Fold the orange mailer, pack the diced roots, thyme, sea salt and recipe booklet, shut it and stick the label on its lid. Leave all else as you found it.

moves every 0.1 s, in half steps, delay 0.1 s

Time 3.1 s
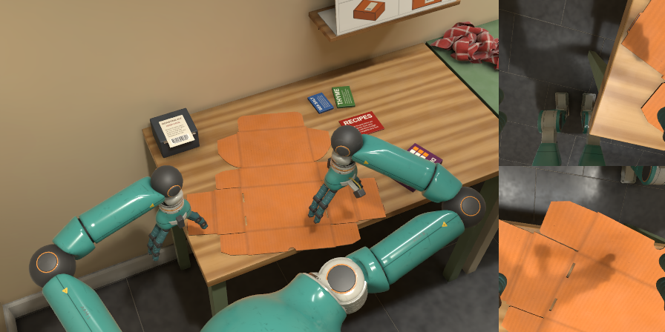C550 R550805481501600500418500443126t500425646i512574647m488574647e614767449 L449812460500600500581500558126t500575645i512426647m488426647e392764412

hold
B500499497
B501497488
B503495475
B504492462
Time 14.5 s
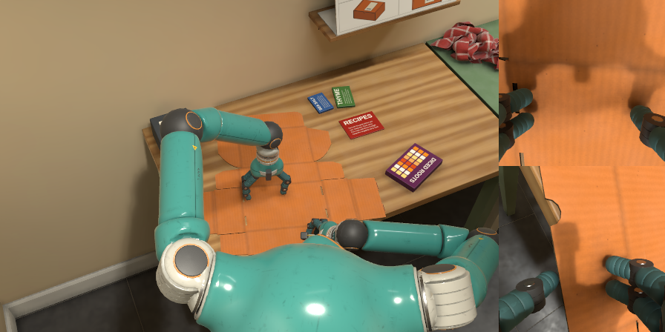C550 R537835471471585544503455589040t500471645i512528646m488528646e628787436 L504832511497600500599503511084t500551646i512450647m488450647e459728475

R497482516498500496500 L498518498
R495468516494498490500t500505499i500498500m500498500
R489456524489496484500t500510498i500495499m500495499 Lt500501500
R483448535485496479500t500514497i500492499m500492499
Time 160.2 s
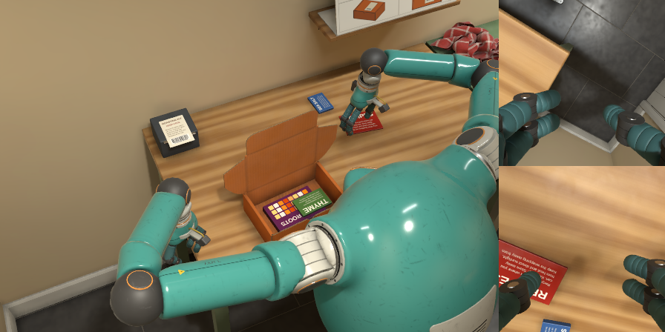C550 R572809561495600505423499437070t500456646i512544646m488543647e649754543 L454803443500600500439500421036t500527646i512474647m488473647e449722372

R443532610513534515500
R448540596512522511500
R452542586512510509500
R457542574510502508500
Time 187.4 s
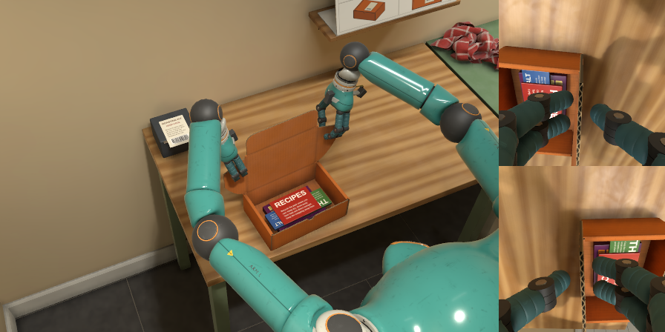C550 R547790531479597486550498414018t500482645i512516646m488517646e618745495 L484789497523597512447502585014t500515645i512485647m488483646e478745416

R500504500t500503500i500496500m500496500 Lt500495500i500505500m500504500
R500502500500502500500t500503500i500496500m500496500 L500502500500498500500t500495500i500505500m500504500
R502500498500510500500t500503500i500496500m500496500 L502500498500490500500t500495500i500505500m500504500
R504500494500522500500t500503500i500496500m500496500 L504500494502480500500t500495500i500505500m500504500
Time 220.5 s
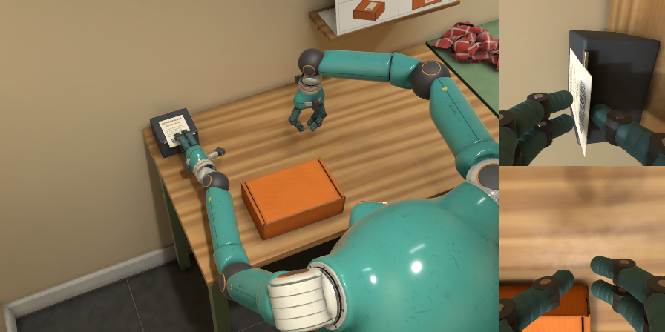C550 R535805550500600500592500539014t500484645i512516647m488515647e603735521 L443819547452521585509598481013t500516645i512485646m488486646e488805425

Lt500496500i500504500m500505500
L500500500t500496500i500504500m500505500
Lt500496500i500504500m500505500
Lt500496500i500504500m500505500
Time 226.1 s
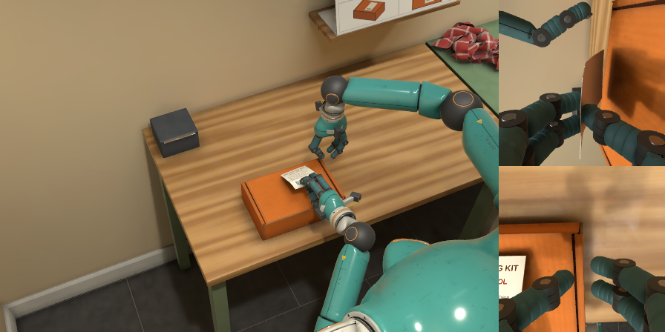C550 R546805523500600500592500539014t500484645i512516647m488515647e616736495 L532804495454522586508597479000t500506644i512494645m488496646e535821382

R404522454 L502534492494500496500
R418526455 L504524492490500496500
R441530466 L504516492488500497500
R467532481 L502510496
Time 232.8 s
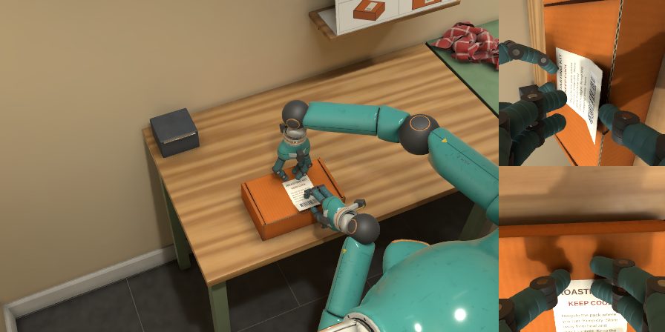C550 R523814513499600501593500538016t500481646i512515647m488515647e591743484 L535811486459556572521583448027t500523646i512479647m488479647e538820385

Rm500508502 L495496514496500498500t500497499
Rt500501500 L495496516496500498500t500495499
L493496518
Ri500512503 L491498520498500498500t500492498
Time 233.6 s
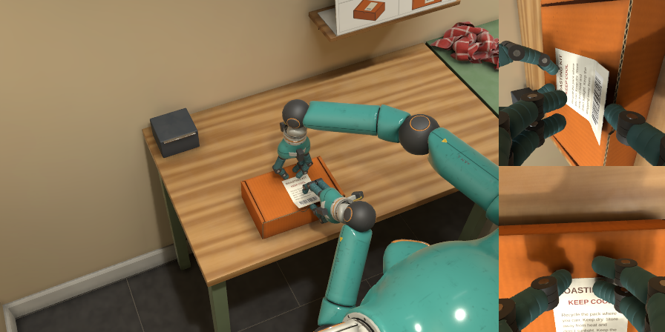C550 R523814514499600502593500538017t500482646i512517647m488517647e591743484 L535810489461562568524578442032t500528647i512479647m488479647e539817391

Rt500502499 Lt500484496
Lt500483496
Ri500509503m500504502 L491500514504500502500t500482496
Lt500481495
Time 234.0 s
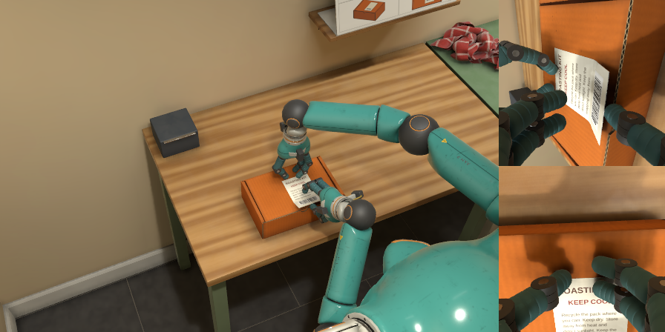C550 R523814514499600502593500538017t500482646i512517647m488517647e591743484 L534810489461563567524577441032t500528646i512479647m488479647e540817392

Rt500503499 Lt500480495
Ri500508503m500503502 L492498510t500479494
L494496506508498504500t500479494
Rt500504498i500508502 L494494506t500479494
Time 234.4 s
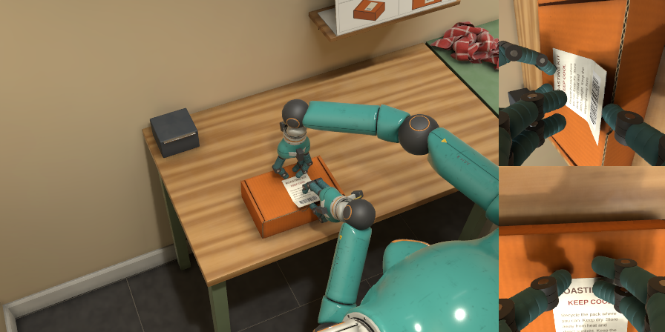C550 R523814515499600502593500538017t500482646i512516647m488516647e591743484 L535811489461563567524577441030t500526646i512479647m488479647e540817392

Rm500503502 L494494508508500504500t500479493
Rt500503499i500507502m500502502 L496502506t500501500
Rt500499501 L498504506t500512504
L496502508500500500500t500514505
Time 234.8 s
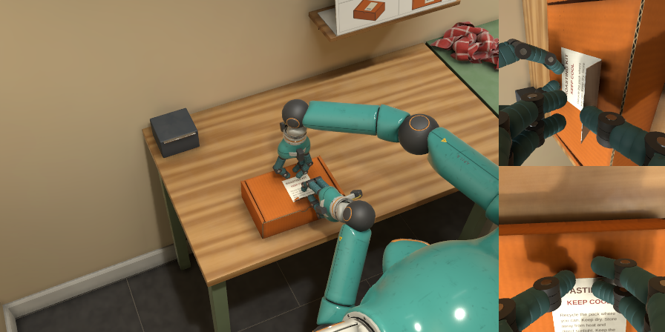C550 R524814514500600502593500538012t500486644i512516647m488516647e591743484 L534809490460560569523580444013t500509641i512479647m488479647e539817391

Rt500498501 L496502510498500500500t500510503
Ri500507503m500503502 L496502510496500498500
L494502510
Rt500498501 L496502508
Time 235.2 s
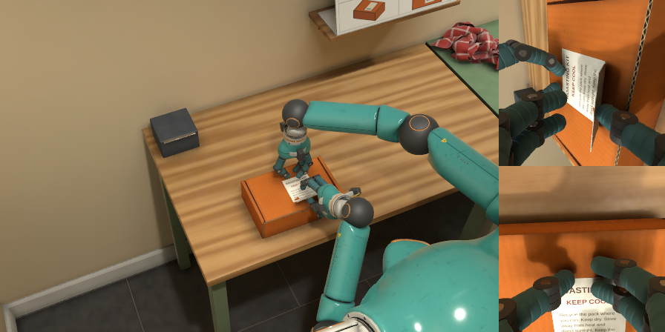C550 R524814514500600501593500538013t500485645i512516646m488515646e591743484 L533810492460561568524579443025t500522645i512479647m488479647e539816393

hold
hold
Rt500497501i500506503
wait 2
Rt500497501 L500498500
hold
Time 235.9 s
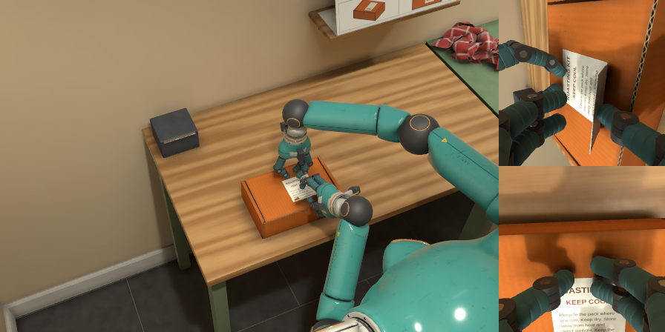C550 R524814514500600502593500538013t500485645i512515647m488515646e591743484 L533810492461561568524579443026t500522645i512479647m488479647e539816393

Rt500497501
hold
Rt500497501
R502518494 L500502500t500495500i500505500m500505500
R502502498t500496501 L500504498
R512490505496502500500t500497501 L500506496t500495500i500505500m500505500
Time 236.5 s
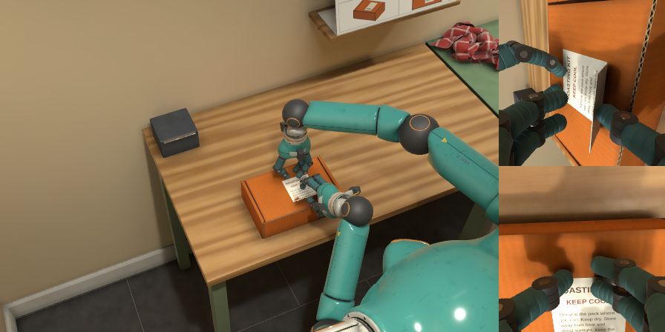C550 R524814514500600501593500538015t500483646i512516647m488515647e591743484 L533810492461562568524579443022t500520646i512481647m488481647e539816393

R539480522t500501500i500505502 L502506496t500495500i500505500m500505500
R569480533i500499499m500499499 L504506496498500500500t500495500i500505500m500505500
R594494536i500495498m500498499 L504508496t500495500i500505500m500505500
R593508532m500497498 L502510496t500495500i500505500m500506500
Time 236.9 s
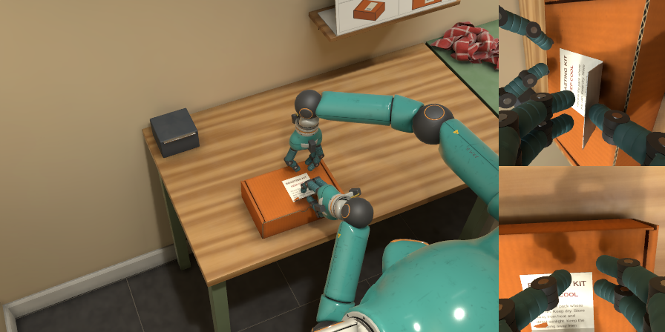C550 R534810519500600500593500537018t500483646i512520649m488517648e600741489 L533810491461562568524578443010t500514645i512487647m488486647e539816392

R567516523i500496498e561496521 L502508496498498498500t500495500i500505500m500506500
R539522512i500498499 L500506496t500495500i500505500m500506500
R516520503 Lt500495500i500505500m500506500
R504520500 Lt500496498i500503498m500504498
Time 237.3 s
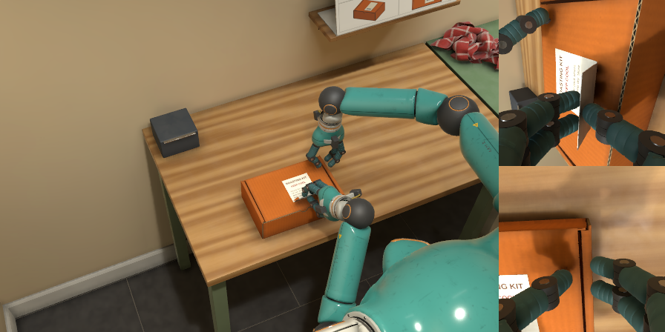C550 R547813523499600500593501537015t500483646i512515647m488515646e615740495 L534811491460563567525578442000t500509646i512492647m488492647e540816392

Lt500488493i500509495m500510494
R500506500t500501500 Lt500480488i500515492m500517491
Lt500478487i500516492m500518491
Lt500480488i500516492
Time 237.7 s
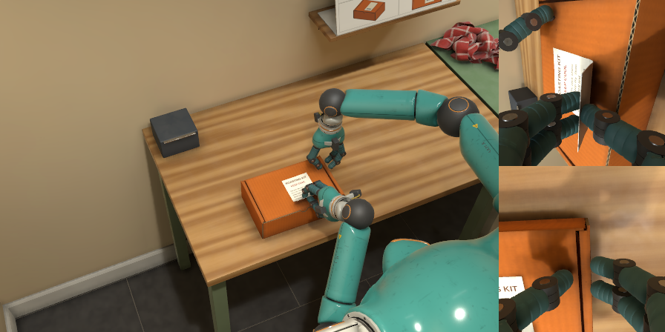C550 R547814523499600500593501537014t500484646i512515647m488515646e615741495 L534812490460563567525578442000t500506644i512494646m488494646e540816392

hold
Lm500517491
L500504500
Rt500500499
hold
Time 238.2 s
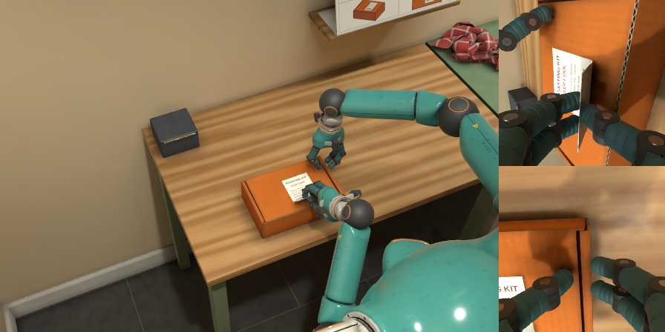C550 R547814523499600500593501537014t500484646i512515647m488515646e615741495 L534812490460563567525578442000t500506644i512494645m488494646e540816392

hold
hold
L500496502
Rt500500501 L498490504498500500500
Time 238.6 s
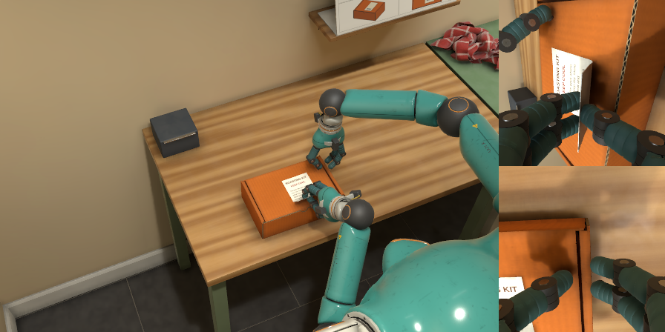C550 R547815523499600500593501537014t500484645i512515647m488515646e615741495 L534812490460563567525578442000t500506644i512494645m488494646e540817391

L498484508
L496482510496500498500
L496484510
L497484512498500498500
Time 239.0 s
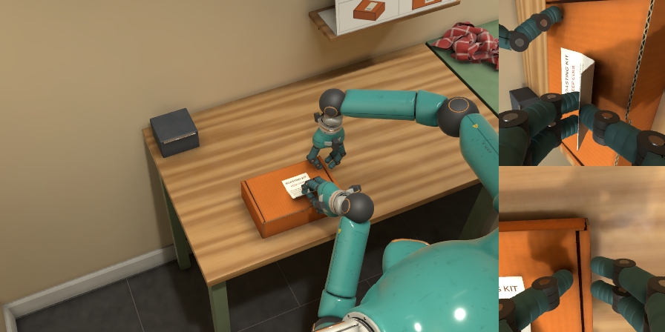C550 R547814523499600500593501537014t500484645i512515647m488515646e615741495 L533808492461564566525576440000t500506644i512494645m488494646e540815395

L497484512498500498500
L495484512496500498500
L496488510
L498488508
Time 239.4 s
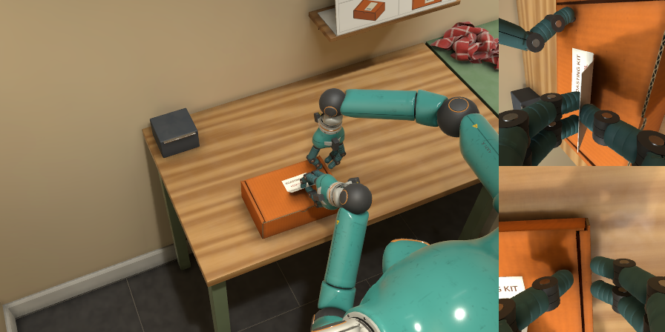C550 R547814523499600500593501537014t500484645i512515647m488515646e615741495 L532805494462566564526575439000t500506644i512494645m488494646e540812399

hold
L500496502
hold
hold
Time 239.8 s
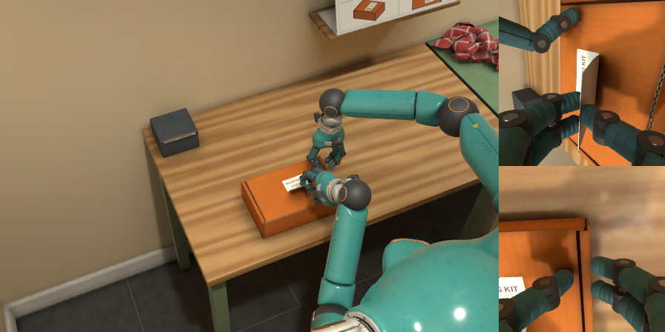C550 R547814523499600500593501537013t500484645i512515647m488515646e615741495 L532804495462566564526574438000t500506644i512494645m488494646e540811401

L498492502
L498486504
L496480508
L494482510
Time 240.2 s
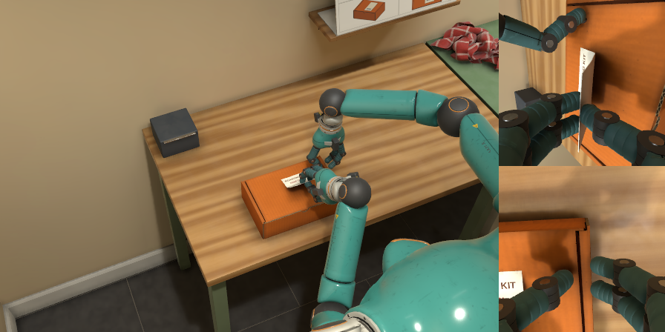C550 R547814523499600500593501537014t500484645i512515647m488515646e615741495 L532801495462566564526575439000t500506644i512494645m488494646e540810402

L495478512e491486520
L495478512
L494478510508500504500
L496480508518500507500
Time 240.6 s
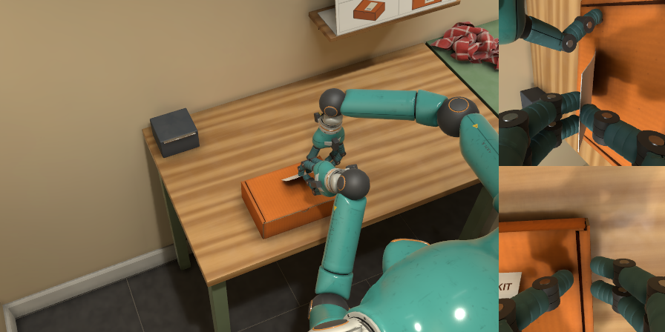C550 R547814523499600500593501537014t500484645i512515647m488515646e615741495 L531797498461566565526575439000t500506644i512494645m488494646e539808406

L498488502527500513500
L500498498533500517500
L504504494539500516500
Rt500499501 L504508494541500516500
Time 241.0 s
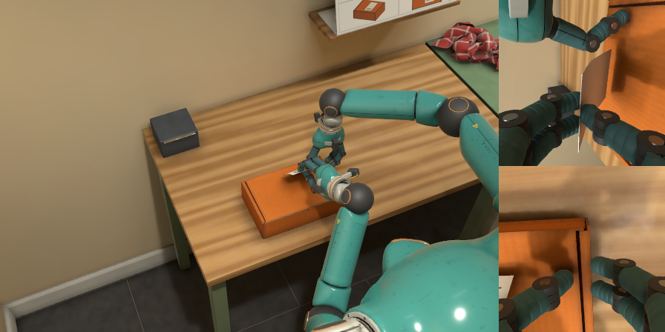C550 R547814523499600500593501537013t500484645i512515647m488515646e615741495 L530794498456547577518588457000t500506644i512494645m488494646e537812400

L504508494535500515500
L502506496527500513500
L502504498514502507500
hold
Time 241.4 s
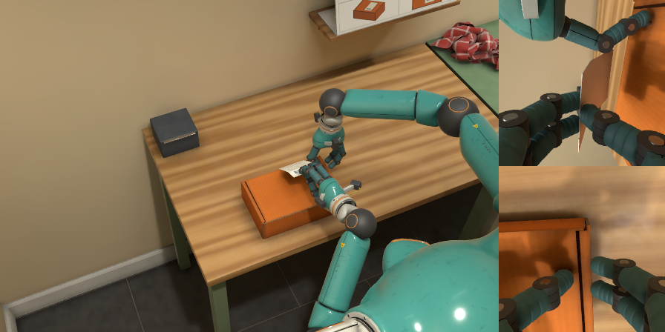C550 R547814523499600500593501537013t500484646i512515647m488515646e615741495 L531795497453523585509597478000t500506644i512494645m488494646e533818389

L500500502502500500500
Lt500481489m500518490
hold
L498504500
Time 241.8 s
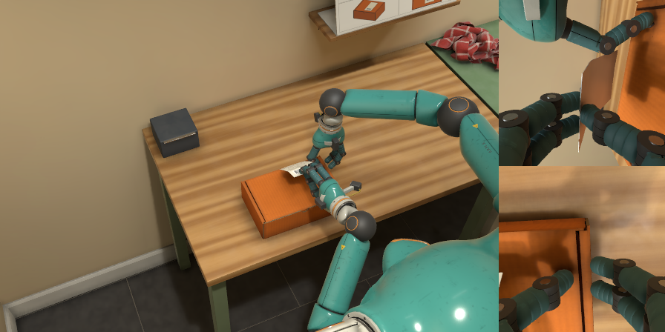C550 R547814523499600500593501537013t500484646i512515647m488515646e615741495 L531795497453522585509598480000t500506644i512494645m488494646e532818388

L496518502e492502496
Rt500498500 L496532506e490504492
L496534506
L498530502498500498500
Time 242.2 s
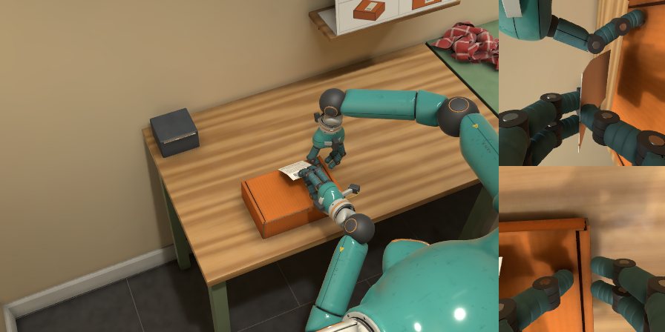C550 R547814523499600500593501537014t500484645i512515647m488515646e615741495 L530799498453522585508598480000t500506644i512494645m488494646e531819387

L502526496490500496500
R500502500 L506522490482500493500
R498492500t500499501 L504520490473500487500
R490480496 L504520494469500485500
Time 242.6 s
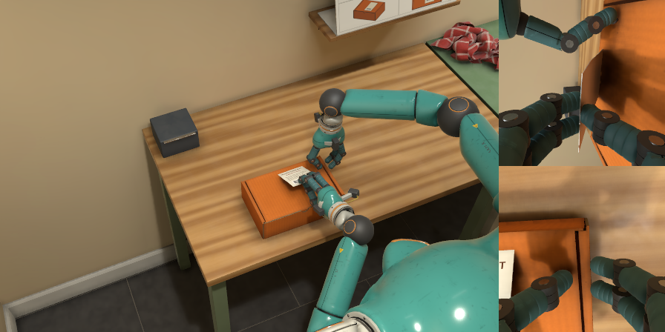C550 R547814523500600500593501537014t500483645i512515647m488515646e615741495 L531805497454532583512595471000t500506644i512494645m488495646e532819386

R461478482 L502520498467500487500
R433488467t500501500 L502522498469500487500
R416498457 L500520498474500489500
R418504459 L498514500480500491500
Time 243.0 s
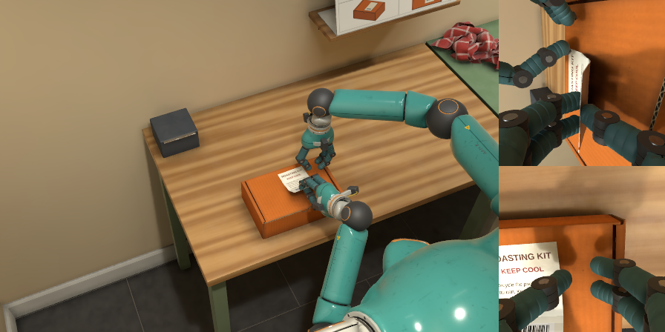C550 R537811518500600499593501537015t500483646i512515647m488515646e608740493 L531810496458554573521584450000t500506644i512494645m488495646e536817391

R439510469 L500510500486500493500
R459512480 L500506500490500496500
R482516491
R494518496 L500502500
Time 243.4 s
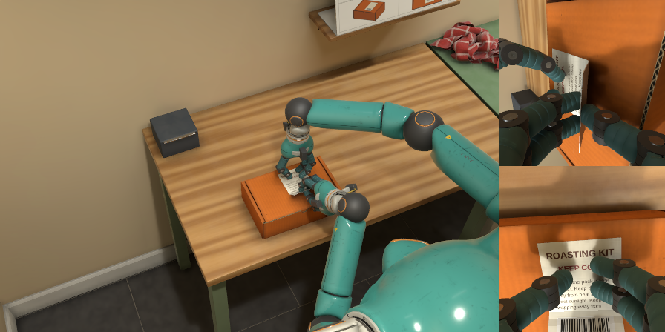C550 R525813513500600500593500537014t500483646i512515647m488515646e594743486 L531812496460562567524578442000t500506644i512494645m488495646e538815395

R500518500
R500518500 L500502500500500498500
R502518500
R502518500m500501501
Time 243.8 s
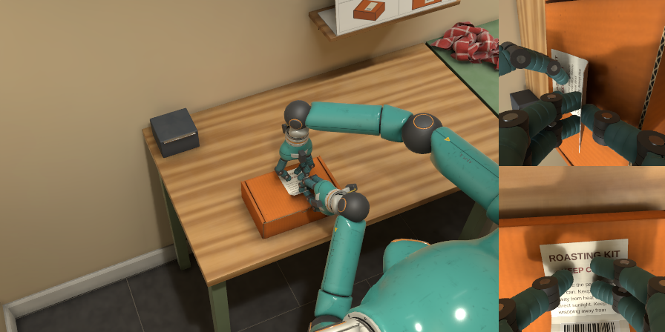C550 R525814512499600500593501537014t500484646i512515646m488515646e593744485 L532812495461563567524578442000t500506644i512494645m488495646e538815395

hold
hold
hold
L498498502
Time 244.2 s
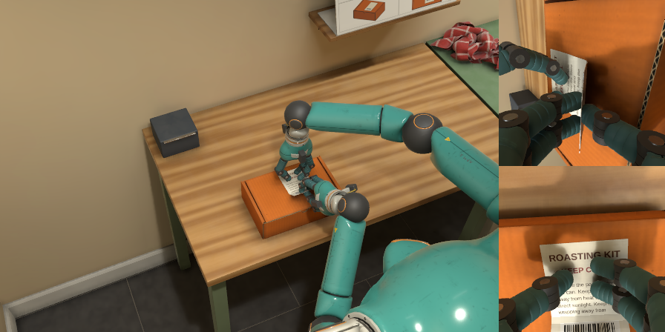C550 R525814512499600500593501537014t500484646i512515646m488515646e594744486 L532812495461563567525578442000t500506644i512494645m488495646e538815395

Ri500499501
L496496502
hold
L498498502
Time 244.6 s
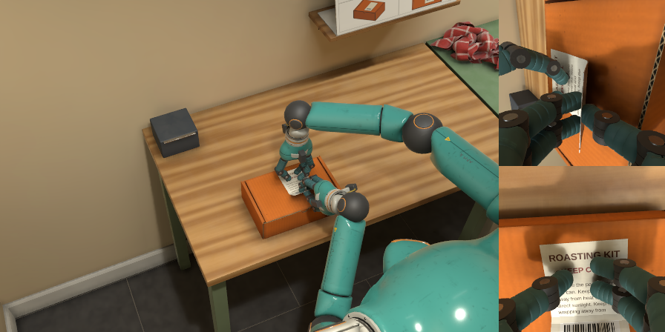C550 R525814512499600500593501537014t500484646i512515646m488514646e594744486 L532812495461563567525578442000t500506644i512494645m488495646e538815395

Rt500500499 L498498502
Rm500502502 Lt500485492i500512494m500513493
L496494502t500495498i500504498m500505498
L496492504t500501500i500499500m500499500
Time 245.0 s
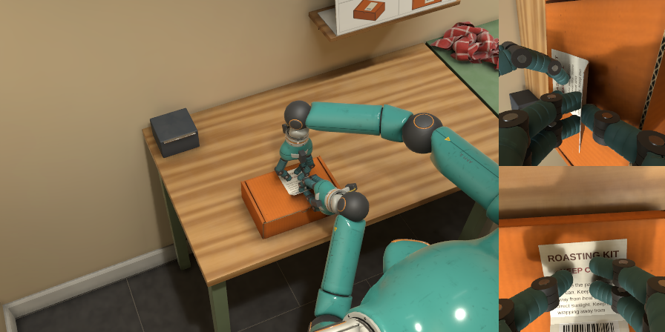C550 R525814512500600500593500537013t500484645i512514646m488514646e594744486 L531812496461563567525577442000t500506644i512494645m488495646e538815395

Rt500500501i500501502 L496492502502500502500t500502500i500498500m500498500
Rm500504502 L498494500504500502500t500503500i500497500m500497500
L498494498504500502500t500503499i500495500m500495500
Rm500505502 L500494496504500502500t500510500i500490501m500489501
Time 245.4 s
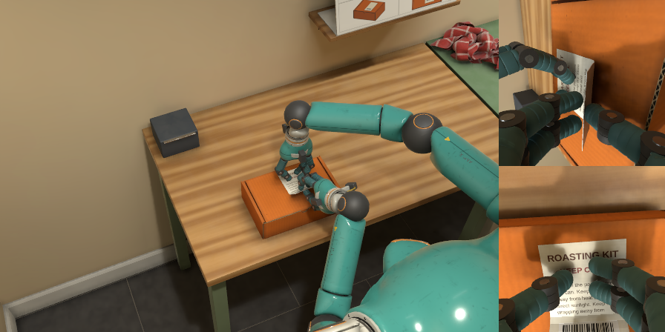C550 R525814512500600500593500537012t500484645i512514646m488513646e593744486 L531810496460561568524579443002t500511645i512492646m488492646e538815396

R500518500 L500496496504500502500t500510499i500490501
Ri500502501e498502498 L502498494506500502500t500509499e492506490
Rm500505502 L502500490504500502500m500496500
L503500488504500502500i500498500
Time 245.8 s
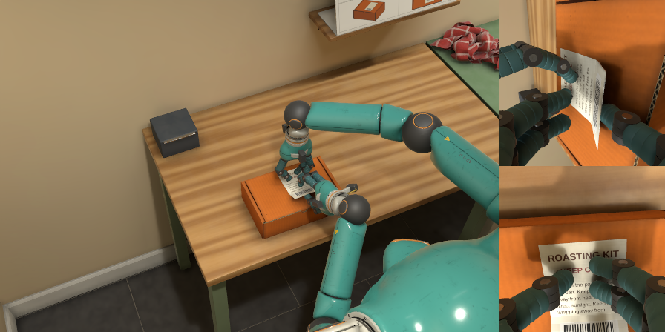C550 R525814512500600500593500537012t500484645i512514646m488514646e593743485 L531810495460558571523581446025t500525646i512482647m488483647e537815394

Ri500502502m500505502 L503500488504500502500t500498499
L505498488504500502500
Rm500506502 L505498486504500502500t500496498
Ri500503502 L505498486t500495498
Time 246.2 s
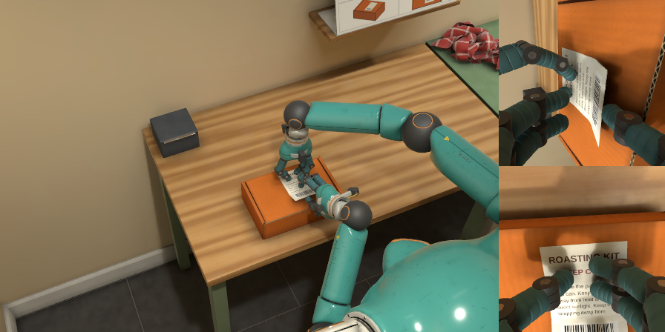C550 R525814512500600500593500537013t500484645i512514646m488514647e593743485 L532810494458555572521583449027t500525646i512481646m488481646e536817392

L507498486502500502500t500495498
Ri500504502 L507498488502500502500t500495498
Rt500499500 L506498490502500500500t500494498
Lt500495499
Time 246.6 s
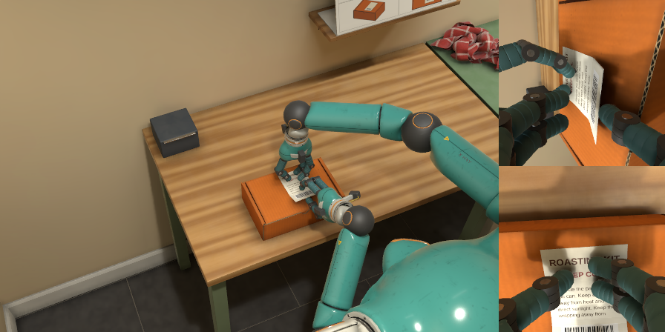C550 R525814512500600500593500537013t500484645i512513646m488515647e593743485 L533810492458553574520585451023t500522645i512481647m488481646e536818389

Ri500505502 Lt500499501
Rm500504502 Lt500501501
Ri500506502
hold
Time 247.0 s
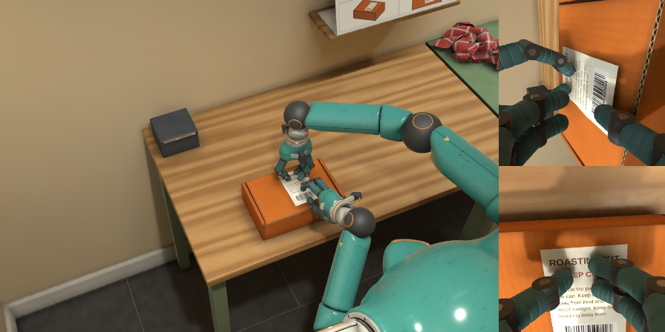C550 R525814512500600500593500537013t500484645i512513646m488515647e593743485 L533810491458553574521585451021t500520645i512481647m488481646e537818388

hold
Ri500507502 L500502504
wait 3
R502506502 L499492484502500502500t500509500i500491500m500491500
R504496500i500507503 L498482462504500502500t500512500i500488500m500488500
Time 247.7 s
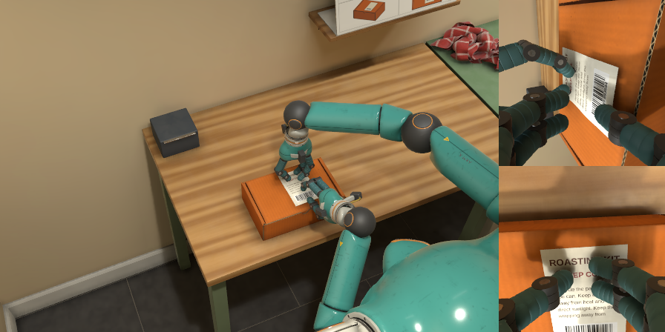C550 R525814512500600500593500537013t500484645i512514646m488515647e593743485 L533810491458553574521585451022t500520645i512481647m488481646e537818389

R509492488500500500500i500507503 L482476441506500504500
R513492473i500504501m500501500 L463474427506500504500
R513500467i500497499m500497499 L441480426504500502500i500498500m500498500
R513512473i500495498 L425484437e454512452
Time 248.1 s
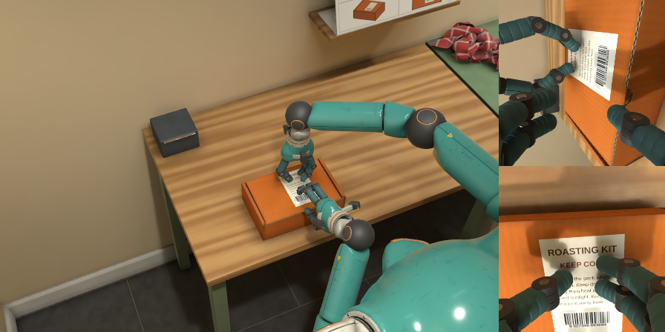C550 R526813509500600500593500537019t500484645i512521649m488519648e596741487 L529805480457549576519587455044t500531645i512470647m488470647e534822380

R507522486i500495498m500497499 L416488453496500498500e447504470
R504520494 L408488464492500496500e447498486
R500506498i500498500m500499499 L403488468490498496500e448492494
R502494494 L405490470488498497500
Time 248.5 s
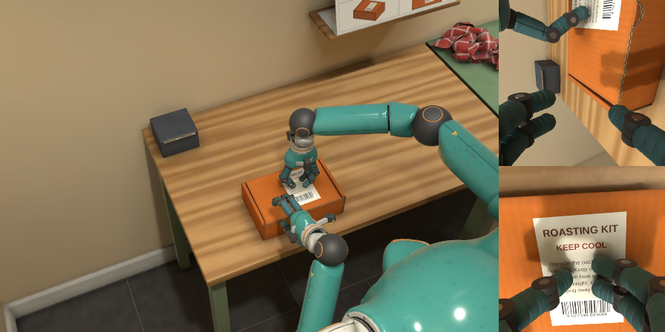C550 R528814506500600501593500537015t500484645i512516646m488516647e599741489 L511801469458551575520586453045t500532645i512470647m488470647e523823373

R507488476 L421488477490500496500
R516490459 L445492482
R520502459 L472496489
R515512469 L492500496498500500500
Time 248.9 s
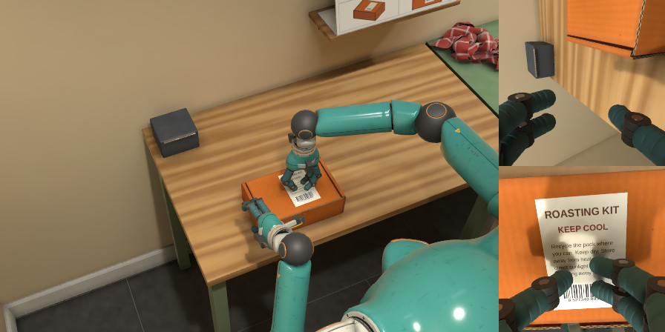C550 R529813501500600500593500537014t500484645i512515647m488515646e602740490 L494799464459556572522582448045t500532645i512470647m488470647e514821372

R507520484
R502522496
Re496502498
hold
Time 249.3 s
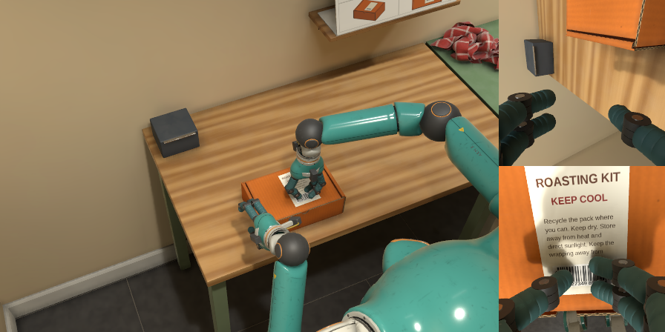C550 R531815497500600500593500537014t500484645i512514646m488515646e604740491 L493799464459557571522582447045t500532645i512470647m488470647e513821373

Ri500501500
Ri500501501
R500510500t500495500i500506501m500505500
R500498500t500485500i500516501m500515500
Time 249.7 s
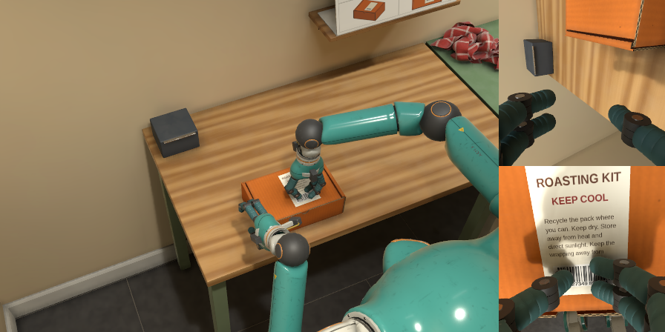C550 R531815497499600500593500537014t500484645i512515646m488515646e604740491 L493799464459557571522582447045t500532645i512470647m488470647e513821372

R504482500t500482500i500519501m500517500
R518464507t500488500i500518500m500512500
R539454514t500497500i500505500m500503500
R561454521t500502500i500498500
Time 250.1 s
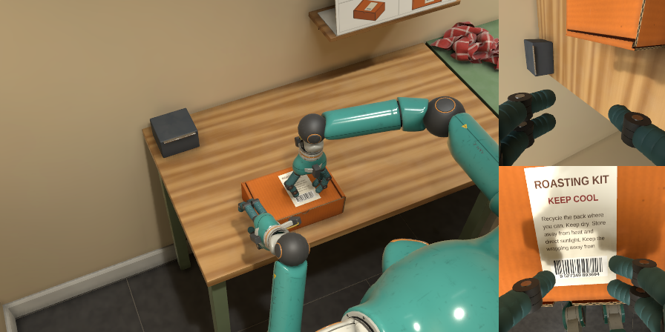C550 R534810498500600500593500537046t500468645i512532647m488530646e606738492 L493799464459557571522582447045t500532645i512470647m488470647e513821373

R579456529i500495500m500498500e579464523
R592460534t500502500
R594464534
R581470531
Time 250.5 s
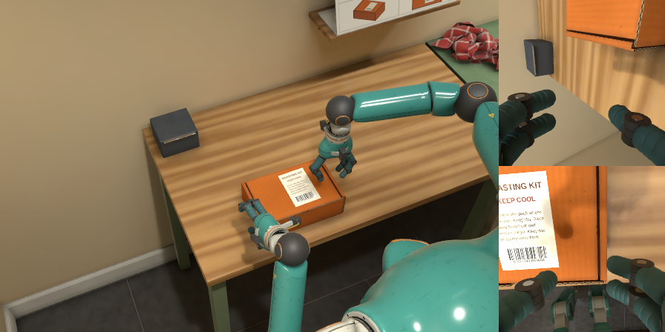C550 R551800504499600500593501537041t500470645i512529647m488529646e622730496 L493799464459557571522582447045t500532645i512470647m488470647e513821373

R561480523
R535490513
hold
hold
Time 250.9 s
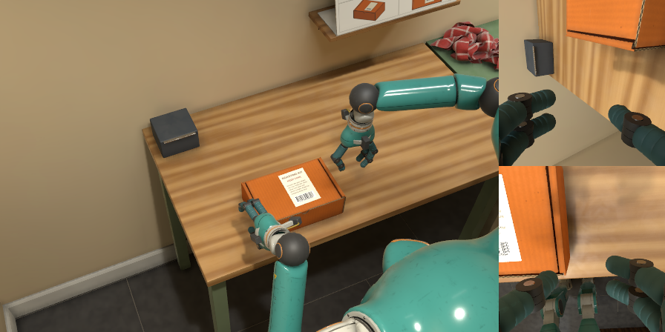C550 R563796507499600500593501537040t500471645i512528647m488529646e636728497 L493799464459557571522582447045t500532645i512470647m488470647e513821373

R498500500
hold
hold
hold
